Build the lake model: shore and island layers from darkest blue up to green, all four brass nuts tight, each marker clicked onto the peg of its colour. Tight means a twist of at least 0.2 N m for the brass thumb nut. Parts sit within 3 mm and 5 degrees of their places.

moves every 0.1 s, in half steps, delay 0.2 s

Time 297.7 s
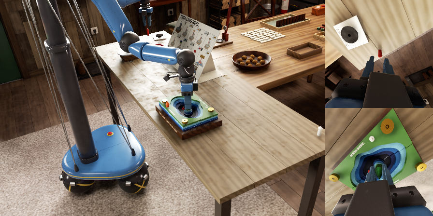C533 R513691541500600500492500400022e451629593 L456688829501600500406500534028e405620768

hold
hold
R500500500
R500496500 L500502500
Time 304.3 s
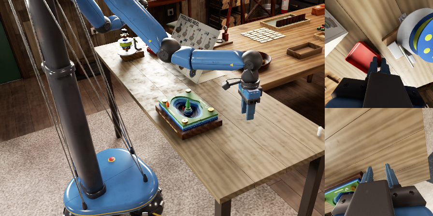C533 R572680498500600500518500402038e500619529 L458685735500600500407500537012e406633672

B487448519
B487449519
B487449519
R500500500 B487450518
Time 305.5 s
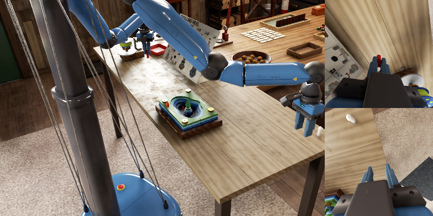C533 R614680469500600500534500406038e538619489 L463685684500600501402500521012e421633614

B491467512
B492470511
B493473510
B494476509
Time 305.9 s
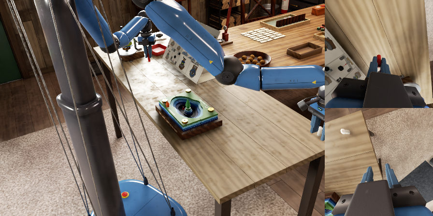C533 R626680463500600500538500407038e548619480 L465685671500600501401500517012e426633601

B494480508
B495483506
B496485505
B497489504
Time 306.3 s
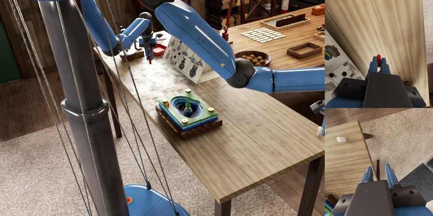C533 R632680460500600500540500408038e554619475 L467685664500600501401500515012e429633593

B498493503
B499496501
hold
hold
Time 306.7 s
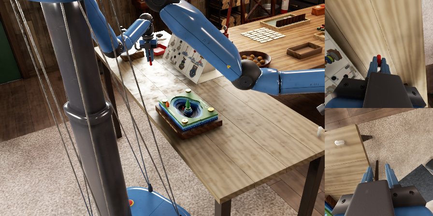C533 R635680458500600500541500409038e557619473 L468685660500600501401500514012e431633590

hold
hold
hold
hold
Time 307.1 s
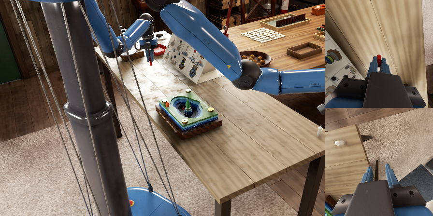C533 R635680458500600500541500409038e557619473 L468685661500600500401500514012e431633590

hold
hold
hold
hold
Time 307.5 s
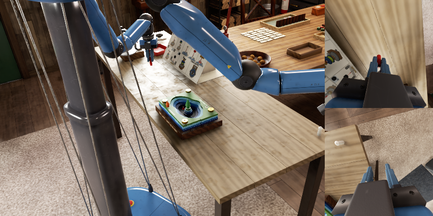C533 R635680458500600500541500409038e557619473 L468685661500600501401500514012e431633590

L506498480
L515496457
L523494431
L530494411500498500500
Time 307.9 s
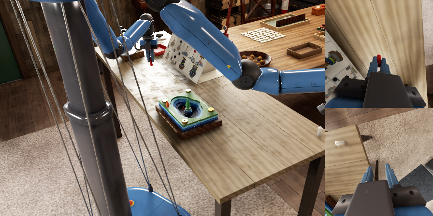C533 R635680458500600500541500409038e557619473 L469685656500600501401500514012e431635586

L535494400
L536492399
L536492399
L536494399497498501500
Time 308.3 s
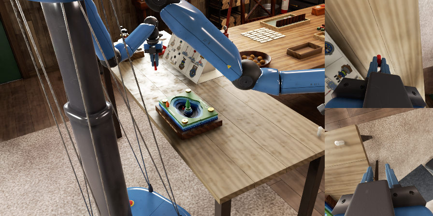C533 R635680458500600500541500409038e557619473 L478683632500600502401500513012e428639573

L536494399
L535494397498498499500
L535494397
L536492399
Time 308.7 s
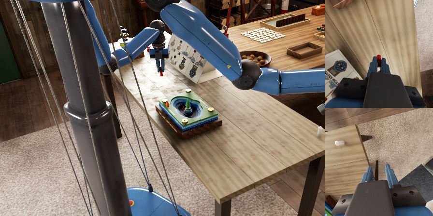C533 R635680458500600500541500409038e557619473 L485682613500600501401500512012e425642563

L536492399
L536494399497498501500
L538494400
L539494398498498499500
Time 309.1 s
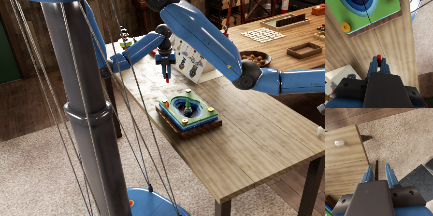C533 R635680458500600500541500409038e557619473 L493680590500600501401500511012e423643557

L537492397
L536492399
L537492401
L534492409
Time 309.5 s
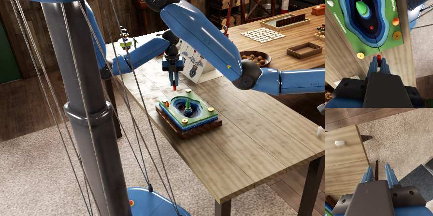C533 R635680458500600500541500409038e557619473 L502678565500600501400500510012e426642554

L526494431499498502500
L519496455
L509498477
hold
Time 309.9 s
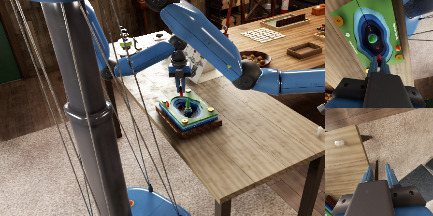C533 R635680458500600500541500409038e557619473 L507677552499600501400499509012e431641552

hold
hold
hold
hold
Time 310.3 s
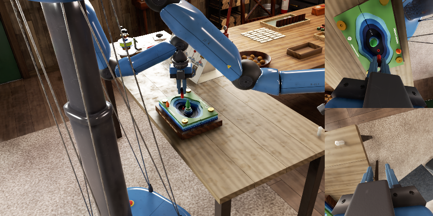C533 R635680458500600500541500409038e557619473 L507677551500600500400500509012e431641552

hold
hold
L500500500
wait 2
L502512501
L502526504
L499532504
L501534503499500497500
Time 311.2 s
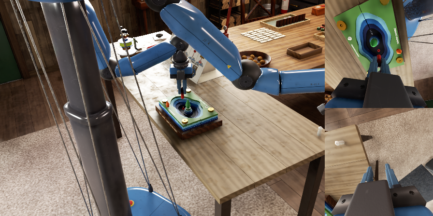C533 R635680458500600500541500409038e557619473 L508679552500600500400500509012e431641552

L501530503
L499524502
L499522502
L500518500
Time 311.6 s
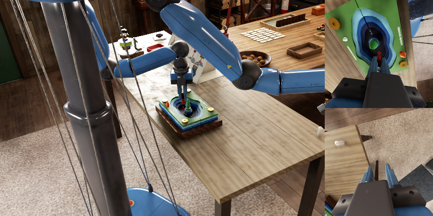C533 R635680458500600500541500409038e557619473 L508686552501600500400501509012e429642552

L500514500
L500514500
L500512500
L500510500
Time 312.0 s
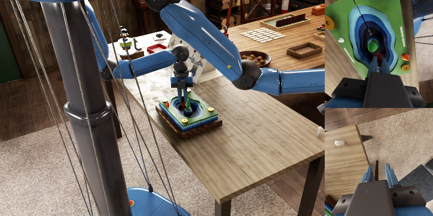C533 R635680458500600500541500409038e557619473 L508690552501600500400501509012e428642552

L500512500
L500512500
hold
hold
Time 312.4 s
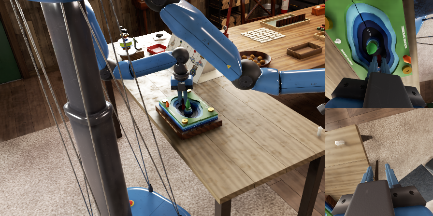C533 R635680458500600500541500409038e557619473 L508693552501600500400500509012e428642552

L500502500
L500500500
hold
hold
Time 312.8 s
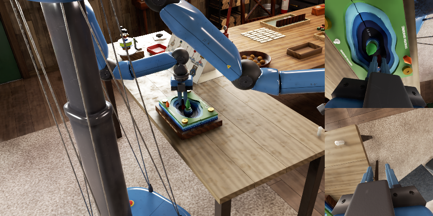C533 R635680458500600500541500409038e557619473 L508693552500600500400500509012e428642552

hold
L502502501500500500515
hold
hold
hold
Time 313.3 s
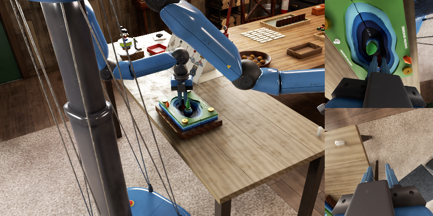C533 R635680458500600500541500409038e557619473 L508693552500600500400500509012e428642552

L500500500
hold
R500500510500502500492 L498490499
R503504527500504500500 L498474499
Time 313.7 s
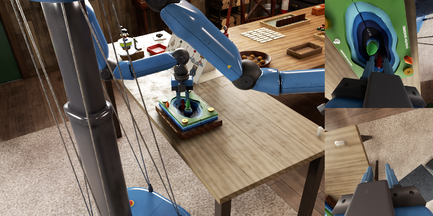C533 R635680458500600500541500409038e557619473 L508693552500600500400500509027e428642552

R508510552502508497500 L499458502
R512516577504514491500 L495448507500498500500
R518518593505518486500 L485458519500494500500
R519518599504518483500 L468482536499488502500
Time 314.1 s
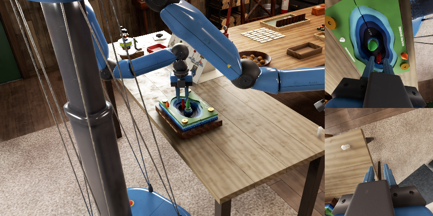C533 R637682469503600501535500406030e556620477 L507685553501600500400501508027e429642552

R518520597505518482500 L452502552499482502500
R516520596504518483500 L442510562500478500500
R513520582504514488500 L446512557500478500500
R509522557502510494500 L459510542502484501500
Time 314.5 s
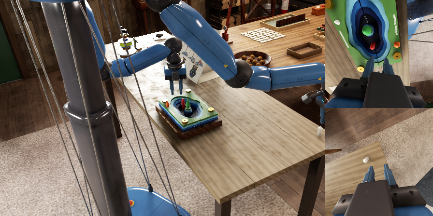C533 R642687493517598503520500402030e552624486 L496684565501600500400500493027e421643553

R506520531 L478506524502492501500
R504514512 L494500508
R502506501 L500498500
hold
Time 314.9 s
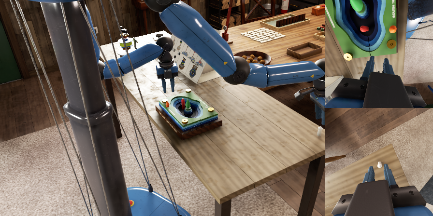C533 R643691499519598503516500401030e553623490 L492685570500600500401500488027e416643553

hold
hold
R500500500
L500500500
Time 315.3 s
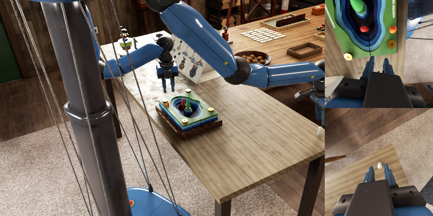C533 R642691499519598503517500401030e553623490 L492685569500600500401500488027e416643553

hold
hold
R498514499
R498528496
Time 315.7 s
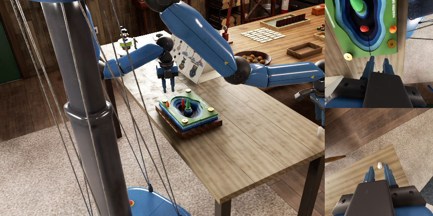C533 R643691499519598503517500401030e553623490 L492685569500600500401500488027e416643553

R498538496
R498542499
R498544499
R500540500
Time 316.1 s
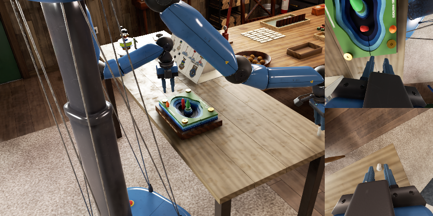C533 R642699499519598503517500401030e554622490 L492685570500600500401500488027e416643553

R500528500
R500518500
R500508500
hold
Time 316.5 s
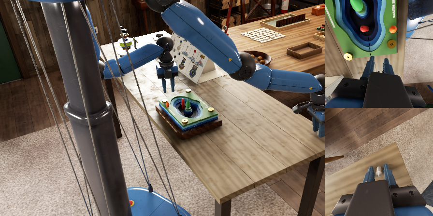C533 R642706499519598503517500401030e557619490 L492685570500600500401500488027e416643553

hold
R498500499500500500470
hold
R500498500
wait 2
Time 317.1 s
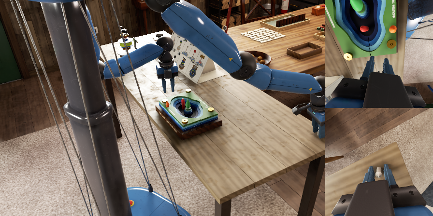C533 R642706499519598503517500401030e557619490 L492685570500600500401500488027e416643553

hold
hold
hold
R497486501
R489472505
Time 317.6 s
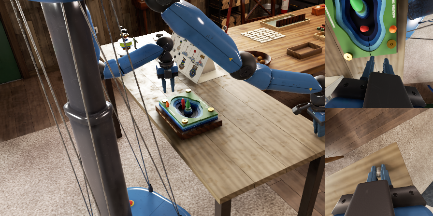C533 R642706499519598503517500401015e557619490 L492685570500600500401500488027e416643553

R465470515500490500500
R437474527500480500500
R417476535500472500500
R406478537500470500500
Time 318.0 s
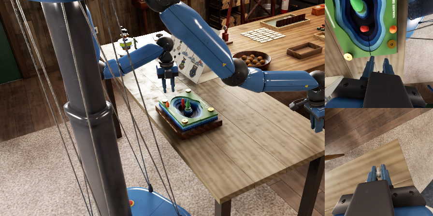C533 R635700502519598504524500403016e546628490 L492685569500600500401500488027e416643553

R402482539500470500500
R404484540502470501500
R405484542501468503500
R404482540499468502500
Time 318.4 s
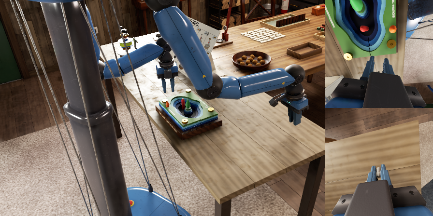C533 R614695510518598509545500411015e525638490 L492685570500600500401500488027e416643553

R404482540500468500500
R401482541502470501500
R401482541501470503500
R404482540501468503500
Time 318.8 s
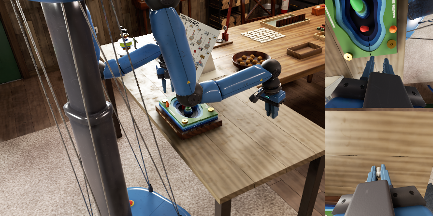C533 R593691519515598512565499424015e508643488 L492685570500600500401500488027e416643553

R404484540502468501500
R404484540500468500500
R404482540500470500500
R402482539501470503500
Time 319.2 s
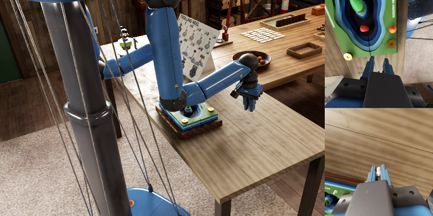C533 R572687527512598515581499441015e494644484 L492685570500600500401500488027e416643553

R402482539501468503500
R405482539502468501500
R405484539502468501500
R411488538502470501500
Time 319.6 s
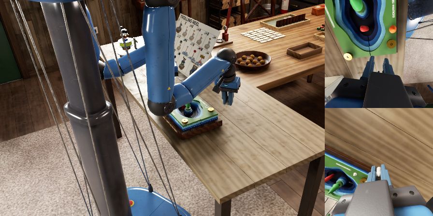C533 R551683536508598517592499461015e486643476 L492685570500600500401500488027e416643553

R429496529502478501500
R450504519501486503500
R475508512501492503500
R492508504
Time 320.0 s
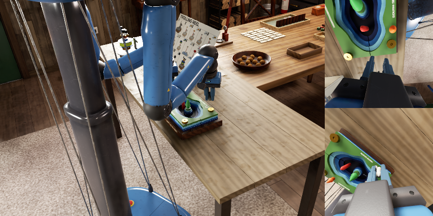C533 R535682542505598519597500477015e484642470 L492685569500600500401500488027e416643553

hold
R500502500
hold
hold
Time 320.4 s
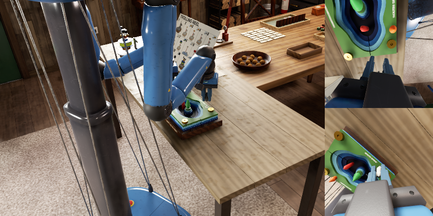C533 R534683542504598519598500478015e484642469 L492685570500600500401500488027e416643553

hold
R499508494
R500516490
R498516492
R499514494
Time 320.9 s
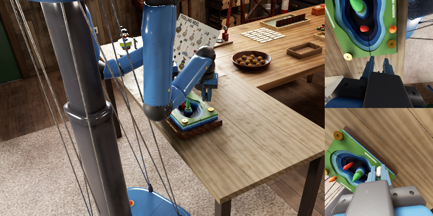C533 R534685541504598519598500478015e483641469 L492685570500600500401500488027e416643553

R499514497
R500512500
R500512500
R500512500
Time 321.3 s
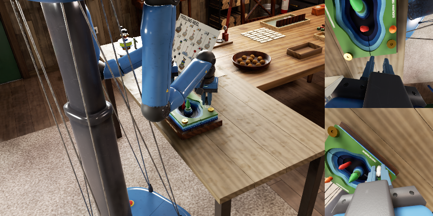C533 R534688541504598519598500478015e482641468 L492685569500600500401500488027e416643553

R500512500
R500510500
hold
hold
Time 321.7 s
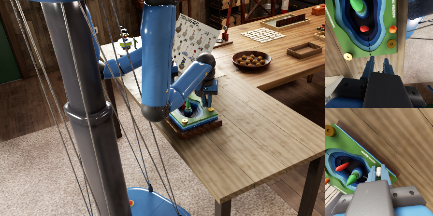C533 R534690541504598519598500478015e482641467 L492685570500600500401500488027e416643553

R500500500
hold
R500500500500500500500
hold
